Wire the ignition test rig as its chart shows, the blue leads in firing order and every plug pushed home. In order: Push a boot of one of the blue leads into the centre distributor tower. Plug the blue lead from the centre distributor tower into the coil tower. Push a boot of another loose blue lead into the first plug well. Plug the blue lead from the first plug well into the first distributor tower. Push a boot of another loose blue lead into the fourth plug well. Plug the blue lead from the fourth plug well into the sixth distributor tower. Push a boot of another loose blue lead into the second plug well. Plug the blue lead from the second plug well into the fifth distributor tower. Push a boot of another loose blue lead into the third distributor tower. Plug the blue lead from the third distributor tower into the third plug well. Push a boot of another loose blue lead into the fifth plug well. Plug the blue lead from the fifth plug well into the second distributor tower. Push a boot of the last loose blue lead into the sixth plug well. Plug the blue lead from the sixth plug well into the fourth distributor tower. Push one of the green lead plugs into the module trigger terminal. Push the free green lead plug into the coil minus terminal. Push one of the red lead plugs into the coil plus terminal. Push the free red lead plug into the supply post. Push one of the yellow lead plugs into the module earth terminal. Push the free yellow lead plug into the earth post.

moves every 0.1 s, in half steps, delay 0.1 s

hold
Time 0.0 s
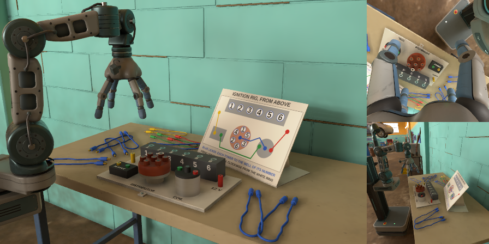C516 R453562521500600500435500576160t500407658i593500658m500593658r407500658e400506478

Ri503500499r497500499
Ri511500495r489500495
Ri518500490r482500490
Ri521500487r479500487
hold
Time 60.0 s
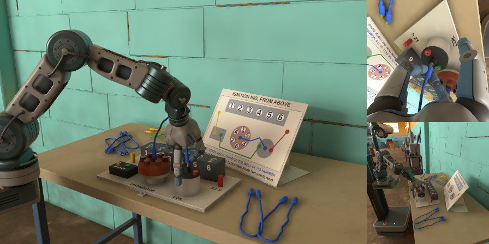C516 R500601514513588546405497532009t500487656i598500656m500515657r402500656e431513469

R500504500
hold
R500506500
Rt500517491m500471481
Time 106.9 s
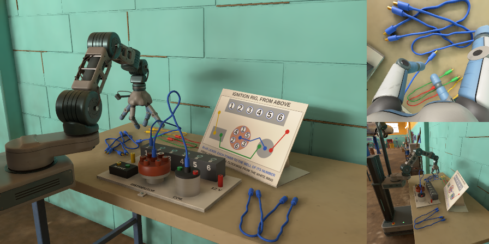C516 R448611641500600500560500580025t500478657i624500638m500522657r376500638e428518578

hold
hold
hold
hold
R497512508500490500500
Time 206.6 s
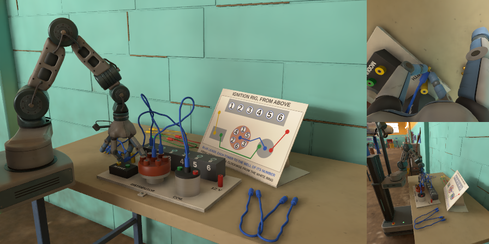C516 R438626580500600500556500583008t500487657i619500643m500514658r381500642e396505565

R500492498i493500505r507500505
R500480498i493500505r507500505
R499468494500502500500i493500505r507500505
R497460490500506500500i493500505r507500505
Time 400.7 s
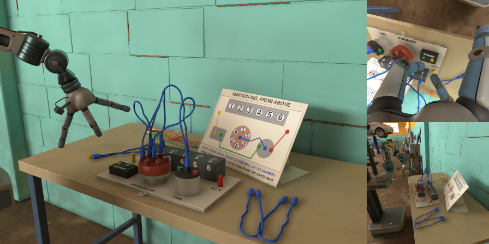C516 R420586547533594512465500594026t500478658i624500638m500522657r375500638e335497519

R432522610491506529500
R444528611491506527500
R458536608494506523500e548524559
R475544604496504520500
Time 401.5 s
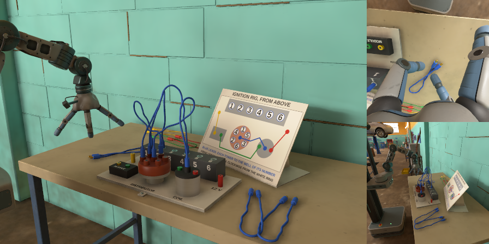C516 R406603590504600500473502596026t500478658i624500638m500522657r375500638e356508544

R518552574501502506500
R514540558502502504500
R510526539502502502500
R508512517
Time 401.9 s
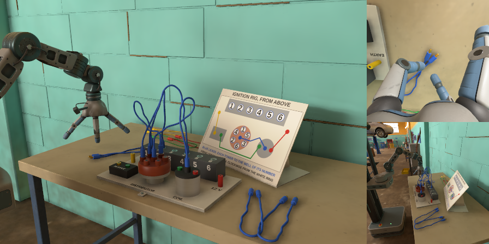C516 R408612603500600499475501597026t500478658i624500638m500522657r375500638e365516554

R506504505
hold
hold
hold
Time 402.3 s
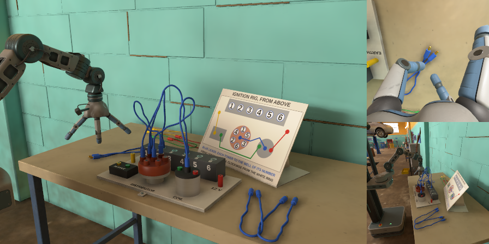C516 R408613604501600500475501597026t500478658i624500638m500522657r375500638e365517555

R492514501502498502500
R483532504
R477548508500498500500
R475554509500498500500
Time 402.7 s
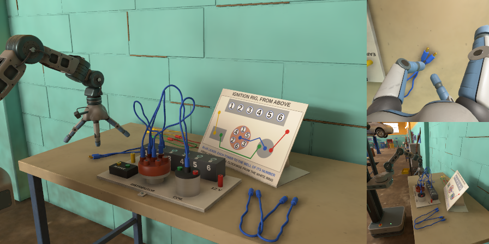C516 R405619605500600500474500597026t500478658i624500638m500522657r375500638e365518556

R483548506
R496534500
R501522494
R503514492
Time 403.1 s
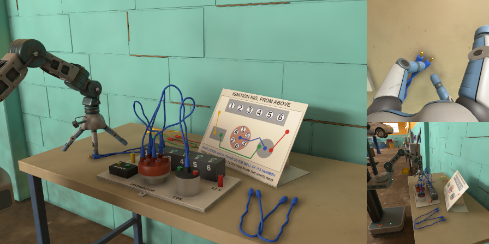C516 R403627605499600500474500596026t500478657i624500638m500522657r375500638e366521558

R503512492
R503512492
R503510490
R503506490
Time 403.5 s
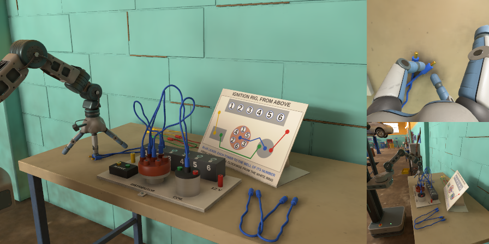C516 R404629603499600500473500596026t500478657i624500638m500522657r375500638e367522558

hold
R500500498
hold
hold
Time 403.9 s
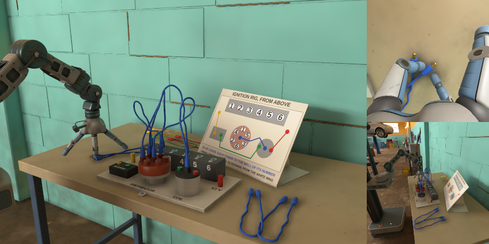C516 R404629602500600500474500596026t500478657i624500638m500522657r375500638e367522558

hold
Rt500505500m500495500
hold
Rt500505500
Rt500505500m500495500
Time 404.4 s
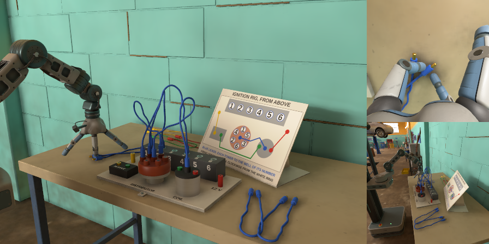C516 R404629602500600500474500596018t500482658i624500638m500519657r375500638e367522558

Rt500505500m500495500
Rt500505500m500495500
Rt500502498i500500501m500497498r501500501
Rt500505496i497500503m500491495r505500504
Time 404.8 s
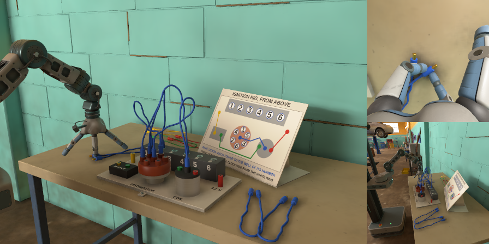C516 R404629602500600500474500596012t500485659i624500638m500516658r376500638e367522558

Rt500508495i493500506m500486492r507500506
hold
R500494498t500508496i493500505r507500505e494504497
R502482498i493500505r507500505
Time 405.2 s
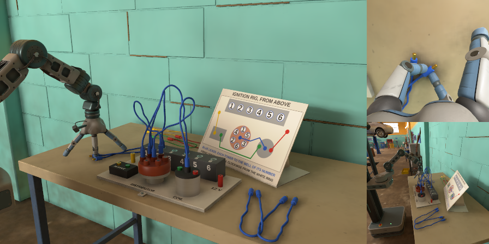C516 R404629602499600500474500596010t500486657i618500643m500515657r382500643e366522558

R507466495500496500500i493500505r507500505
R520450486500492500500i493500505r507500505
R535444474500486500500i493500505r507500505
R546448463500478500500i493500504r507500504
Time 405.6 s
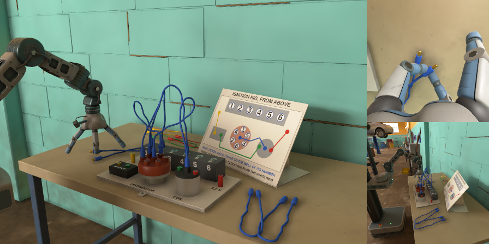C516 R407621600500600500470500595010t500486657i611500648m500515657r390500649e366518554

R559460458500470500500i493500504r507500504
R569472453500462500500i492500504r508500504
R574480449500460500500
R573486451500462500500i494500503m500486493r506500503
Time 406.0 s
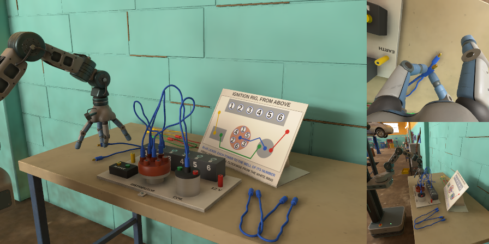C516 R420613591500600501447499585010t500486657i602500653m500515657r398500653e373514548

R569492457500468500500
R562500462502476498500
R558504466502482496500e530510487
R554508467502486496500
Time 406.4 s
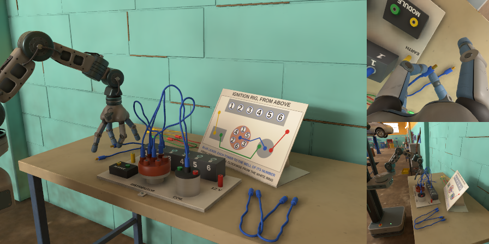C516 R434612582500600502430499572010t500486657i598500655m500515657r402500656e381515545

R545512473502488496500
R537516478
R522514486500498498500
R509508495
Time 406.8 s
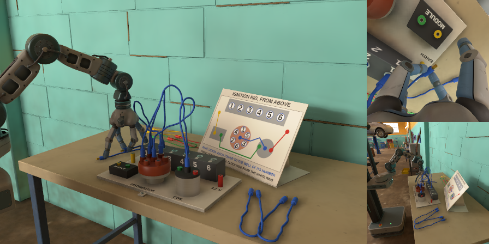C516 R443615576502600503425499567010t500486657i598500655m500515657r402500656e386517543

hold
R500498500
hold
hold
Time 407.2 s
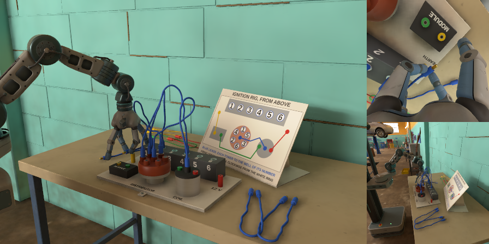C516 R444615576502600503425500566010t500486657i598500655m500515657r403500656e386517543

hold
hold
hold
hold
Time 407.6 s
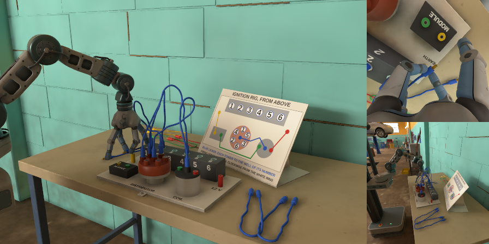C516 R444615576502600503425500567010t500486657i598500655m500515657r403500656e386517543

hold
hold
hold
R498508498t500509496i501500500m500483490r499500500
R496516498t500515492m500474483r498500499
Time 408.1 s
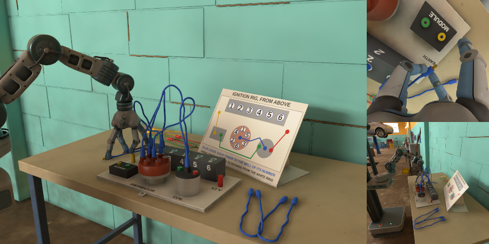C516 R443616576502600503425500567010t500486657i598500655m500515657r402500656e386517543

R496518496t500517490m500471480r499500500
R496516496i499500500
R494518495t500518489m500473482r501500500
R496522498
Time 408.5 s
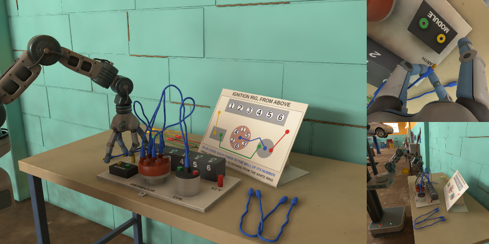C516 R443618575503600503425500567009t500486656i598500655m500514656r401500655e387518543

R500524500r501500500
R504522504
R504520504
hold
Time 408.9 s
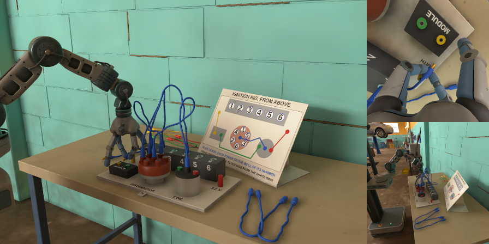C516 R442622575502600503425500567009t500487656i598500655m500514656r402500655e387519544

R502506502500498500500
R504508504
hold
hold
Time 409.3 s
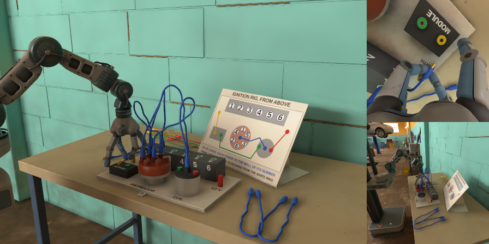C516 R442622575502600503425500566009t500487656i598500655m500514656r402500655e387519543

hold
hold
hold
hold
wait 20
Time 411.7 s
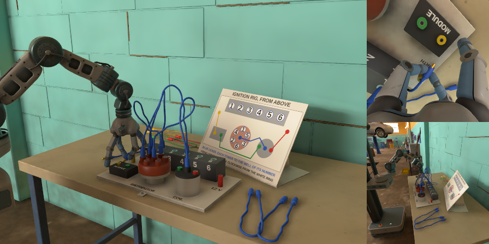C516 R442622575502600503425500566009t500487656i598500655m500514656r402500655e388519543

hold
hold
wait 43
R496494496
R487482487
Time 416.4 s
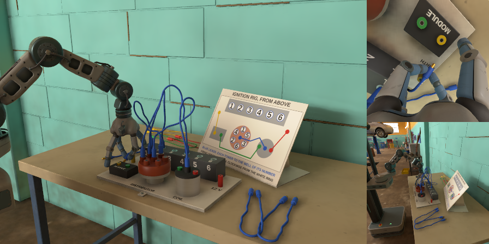C516 R442622575502600503425500566009t500487656i598500655m500514656r402500655e387518543

R471468473498500502500
R462454462496500504500
R459444449500496502500
R465436436504490498500
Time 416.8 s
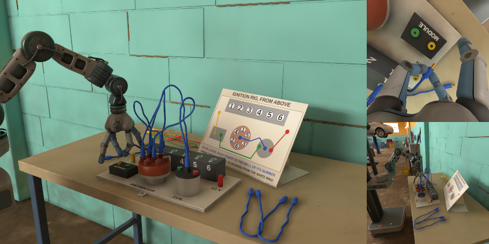C516 R436614569501600502425500566009t500487656i598500655m500515656r401500655e378511538

R478422419513482493500
R496416407519476490500
R517424393525472489500
R534438387530468487500
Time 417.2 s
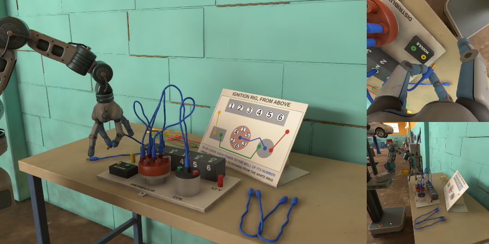C516 R433598552507599514416498554009t500487656i598500655m500515656r402500655e366501523

R554458385531466489500
R570476387533464489500e582516430
R584490390535466490500
R587496397537468488500
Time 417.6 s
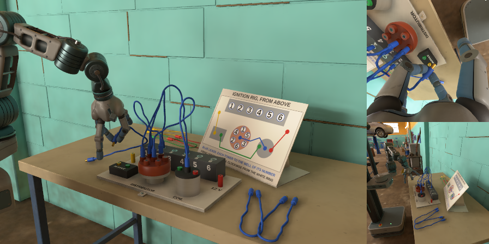C516 R445590529509592537405497531009t500487656i598500655m500515656r402500655e380503509

R594502425537472488500
R596510464537478490500
R588516503533484493500
R578520526526490497500
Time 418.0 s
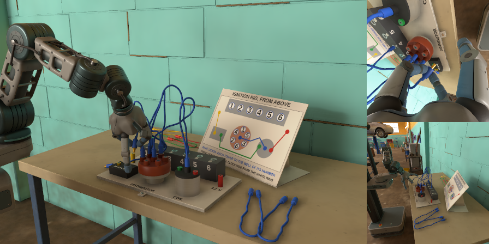C516 R464590517506579561401499512009t500487656i598500655m500515656r402500655e406513489

R558524538518494498500
R540528542510498497500
R522526541
R513520533502500498500
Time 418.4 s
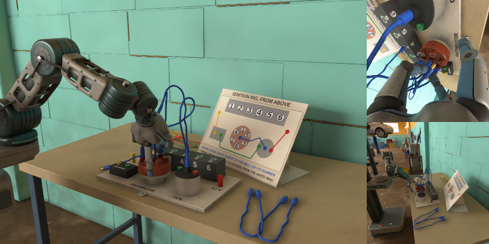C516 R475595525504572569400499507009t500487656i598500655m500515656r402500655e417520488

R506512517
R504504504
hold
hold
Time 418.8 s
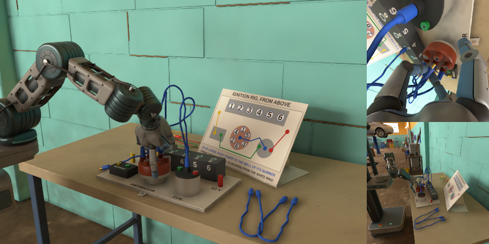C516 R476597529505572569400500507009t500487656i598500655m500515656r402500655e418521489

hold
hold
hold
hold
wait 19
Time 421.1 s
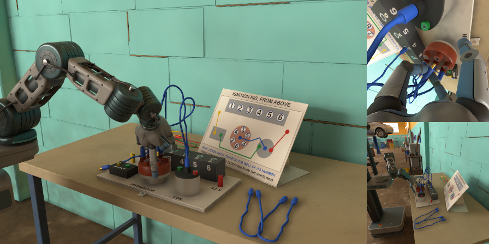C516 R476597529505572569400500507009t500487656i598500655m500515656r402500655e418521489

hold
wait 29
R502510500499498506500
R502520500501498510500
R504524498501498508500
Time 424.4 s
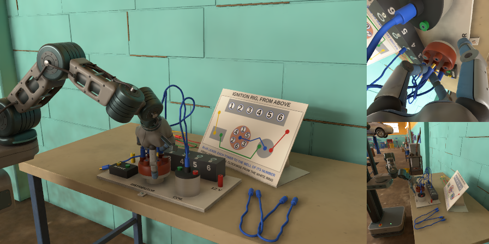C516 R476599529502572570400496506009t500487656i598500655m500515657r402500655e420523488

R502520498500498504500
R500514498496498504500
R500510498492500501500
R501508494482500502500
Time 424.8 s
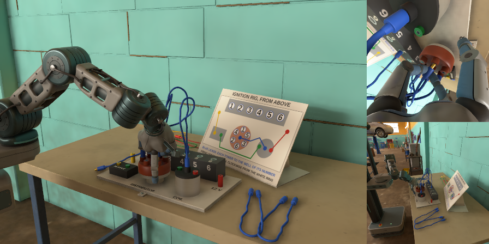C516 R476602529499573568400494505009t500487656i598500655m500515656r402500655e422524488

R499506492474500503500
R499506492478500502500
R499508490
R499508488
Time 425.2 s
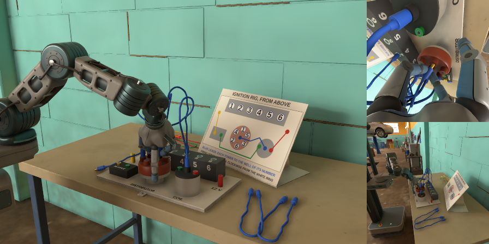C516 R476602529499581558400495505009t500487656i598500655m500515656r402500655e419522493

hold
hold
hold
hold
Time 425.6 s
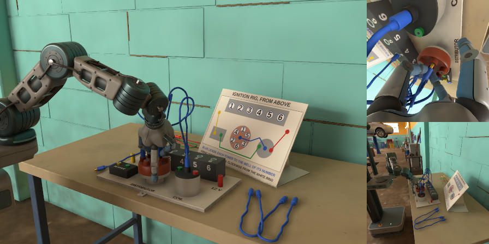C516 R476602528499581558400495505009t500487656i598500655m500515657r402500655e419522493

hold
R501508494
hold
hold
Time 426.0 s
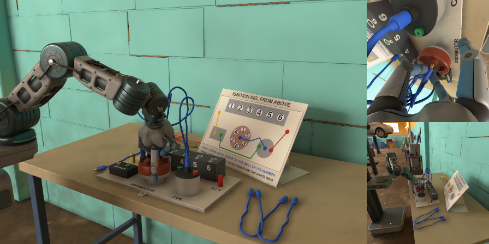C516 R476602528499581558400495505009t500487656i598500655m500515657r402500655e419522493

R501508492
hold
hold
hold
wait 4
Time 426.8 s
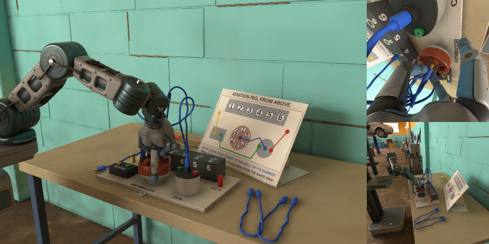C516 R476602528499581558400495505009t500487656i598500655m500515657r402500655e419522493

hold
hold
hold
hold
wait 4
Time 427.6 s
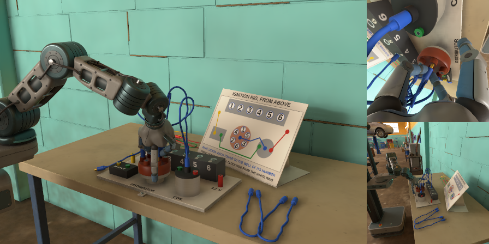C516 R476602528499581558400495505009t500487656i598500655m500515657r402500655e419522493

hold
hold
hold
hold
hold
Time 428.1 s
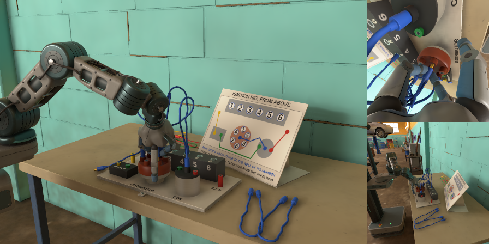C516 R476602528499581558400495505009t500487656i598500655m500515657r402500655e419522493

Rt500516491m500472481
hold
R501506492498504498500
R499504492499506492500
R499502490497506492500
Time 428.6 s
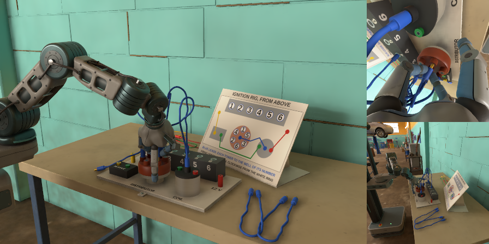C516 R476602528500581558400496505009t500487656i598500655m500515657r402500655e418521493

R499502488
R499504488498502498500
hold
hold
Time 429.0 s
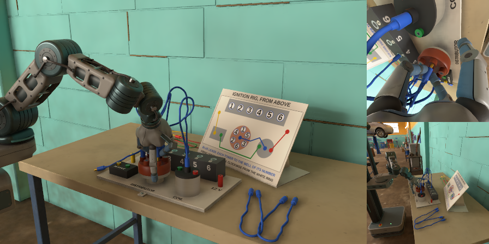C516 R476602527505582558400500508009t500487656i598500655m500515657r402500655e415520494

hold
hold
hold
hold
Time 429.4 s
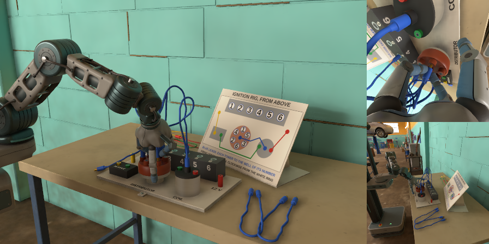C516 R476602527505582557400500508009t500487656i598500655m500515656r402500655e415520494

hold
hold
hold
R500508498t500518490m500469479
R500514498t500519489m500467477
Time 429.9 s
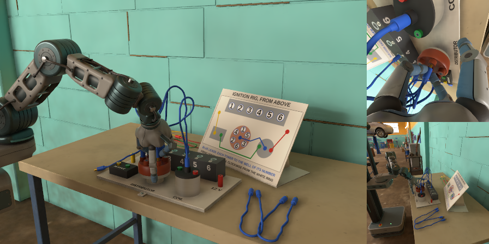C516 R476602527505582557400501508009t500487656i598500655m500515656r402500655e415520494

R500520496t500520488m500467476
R500520496
R500520496t500521487m500468477
R500522498
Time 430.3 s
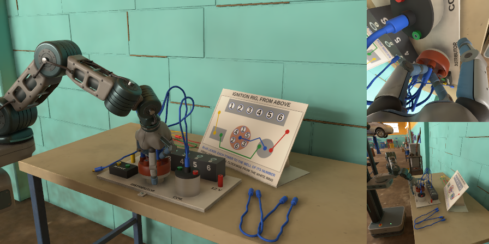C516 R476604527505581558400501508008t500487656i598500655m500514656r401500655e415521494

R500520498
R500516498
hold
hold
